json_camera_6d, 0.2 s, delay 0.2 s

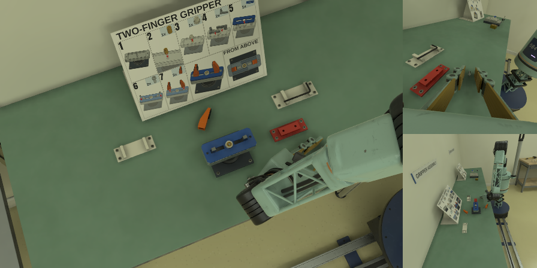R 349 42 1290, 62 -35 70, 69 67 -28, 32. Base. Camera 1244, -1 -37 -93
{"arm": {"position": [0.349, 0.042, 1.290], "rotation": [0.369, -0.656, -0.659, 0.689, 0.668, -0.279], "gripper": 0.032}, "base": [0.000, 0.000, 0.000]}

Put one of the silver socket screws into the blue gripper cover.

{"arm": {"position": [0.350, 0.042, 1.293], "rotation": [0.368, -0.655, -0.660, 0.689, 0.668, -0.279], "gripper": 0.000}, "base": [0.000, 0.000, 0.000]}
